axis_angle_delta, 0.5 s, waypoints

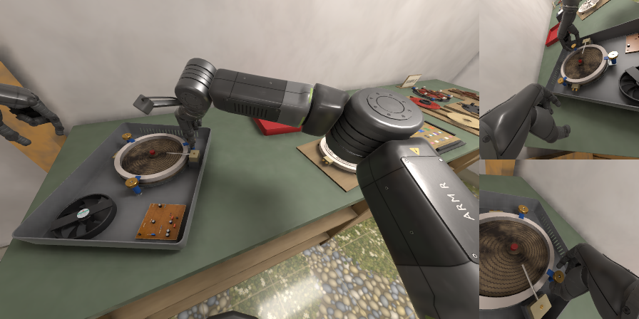R 654 44 69, -1 0 -100, 94 35 -1, 18, tips 15 24 125, 15 70 126, 6 43 73, -10 41 65, -22 40 58. L 625 367 133, 0 0 -100, -55 84 0, 27, tips 15 -18 125, 15 -76 126, 6 -44 75, -10 -40 66, -21 -39 59. Base. Head -12 28. Camera 239 -16 385, 69 -18 -70, -19 -98 6

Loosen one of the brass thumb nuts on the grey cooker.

right position: 1.7 0.9 0.0; rotation: -0.01 0.00 -1.00 36.3; thumb: 0.0 0.0 0.0; index: 0.0 0.0 0.0; middle: 0.0 0.0 0.1; ring: 0.0 0.0 0.1; little: 0.1 -0.1 0.2
left position: 5.7 -10.9 -2.1; rotation: -0.01 0.03 1.00 10.6; gripper: 2.6; thumb: 0.0 0.0 0.0; index: 0.0 0.1 0.0; middle: 0.0 0.0 0.0; ring: 0.0 0.0 0.0; little: 0.0 0.1 0.0
base: 0.0 0.0 0.0
